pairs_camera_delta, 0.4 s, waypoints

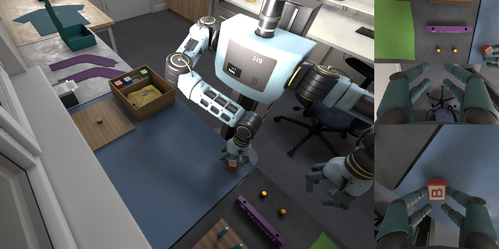R 182 139 774, -4 62 78, -99 -12 5, 30, tips 19 -22 131, 19 24 131, -19 16 129, -19 -17 129. L 356 176 512, -5 63 78, -65 -61 45, 26, tips 19 21 131, 19 -21 131, -19 -21 131, -19 21 131. Base. Camera 716, 4 -63 -78

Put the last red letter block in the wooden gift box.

R: position x=-1 y=-8 z=-9 grip=-15 thumb thumb_x=+0 thumb_y=+7 thumb_z=-2 index index_x=+0 index_y=-11 index_z=-3 middle middle_x=+0 middle_y=-4 middle_z=-1 ring ring_x=+0 ring_y=+4 ring_z=-1 | L: position x=+0 y=+0 z=+0 rotation rx=-0.1 ry=+0.3 rz=+0.3 thumb thumb_x=+0 thumb_y=-1 thumb_z=+0 index index_x=+0 index_y=+0 index_z=+0 middle middle_x=+0 middle_y=+0 middle_z=+0 ring ring_x=+0 ring_y=+1 ring_z=+0 | base forward=+0 left=+0 turn_left=+0.0
